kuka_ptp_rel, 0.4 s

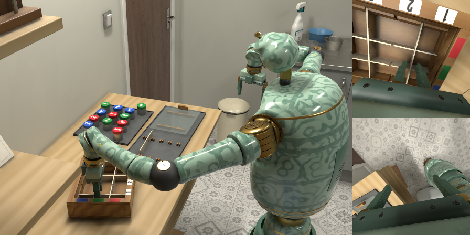R joints 134 86 -112 135 -121 118 -76, 341 -353 990, 0 0 -100, -100 8 0, 110. L joints 81 58 -64 69 116 -117 -101, 554 482 906, 0 0 -100, -53 85 0, 26. Torso joints 269. Base. Camera -265 1297 1820, 46 -75 -48, -85 -53 1

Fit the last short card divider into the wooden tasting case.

R: PTP_REL {A1 0.02, A2 -0.13, A3 0.03, A4 -0.09, A5 0.07, A6 0.01, A7 0.02}
L: PTP_REL {A1 9.41, A2 -2.49, A3 -7.39, A4 5.59, A5 7.01, A6 -5.02, A7 22.84}
